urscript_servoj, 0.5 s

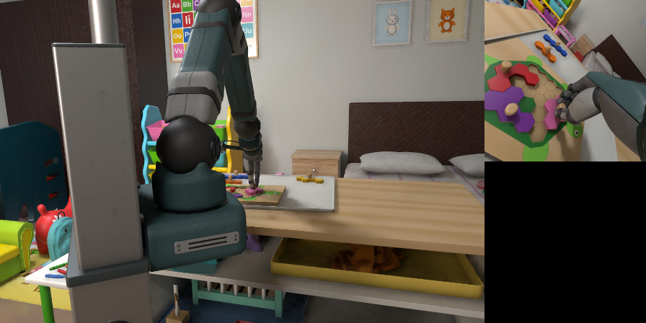R joints -53 32 115 -3 -1, 380 450 50, 1 -1 -100, 59 81 0, 9, tips 16 34 124, 24 57 126, 7 59 125. Torso joints 580. Base. Camera -102 -684 371, 36 91 -19, 93 -37 -3
servoj([-0.9267, 0.5519, 2.0005, -0.0570, -0.0195])
rq_move(231)
set_thumb([0.016, 0.034, 0.124])
set_index([0.024, 0.057, 0.126])
set_middle([0.007, 0.059, 0.125])
set_torso([0.580])
set_base([0.000, 0.000, 0.0000])

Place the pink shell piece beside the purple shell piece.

servoj([-0.9222, 0.5640, 2.0018, -0.0712, -0.0229])
rq_move(255)
set_thumb([0.016, 0.038, 0.123])
set_index([0.024, 0.055, 0.125])
set_middle([0.007, 0.057, 0.124])
set_base([0.000, 0.000, -0.0002])
